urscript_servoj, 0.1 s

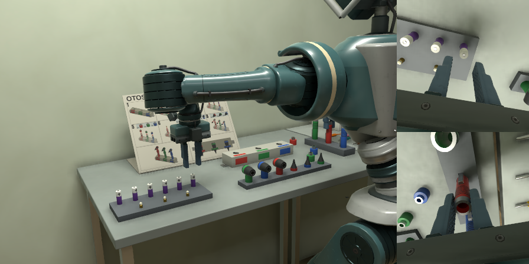R joints 63 56 -63 107 -103 99 -134, 439 -275 898, -1 -1 -100, 1 -100 1, 22. L joints 107 83 -117 121 -93 81 -142, 352 370 895, 0 0 -100, 1 -100 0, 30. Torso joints 369. Base. Camera -587 796 1248, 87 -42 -24, -44 -89 -5
servoj([1.1003, 0.9797, -1.0979, 1.8699, -1.7964, 1.7230, -2.3341]) # right
rq_move(205) # right
servoj([1.8686, 1.4536, -2.0335, 2.1082, -1.6240, 1.4063, -2.4827]) # left
rq_move(185) # left
set_torso([0.369])
set_base([0.000, 0.000, 0.0000])

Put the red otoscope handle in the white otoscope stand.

servoj([1.1219, 0.9798, -1.0869, 1.8751, -1.7771, 1.7491, -2.3288]) # right
rq_move(219) # right
servoj([1.8685, 1.4546, -2.0336, 2.1085, -1.6243, 1.4060, -2.4832]) # left
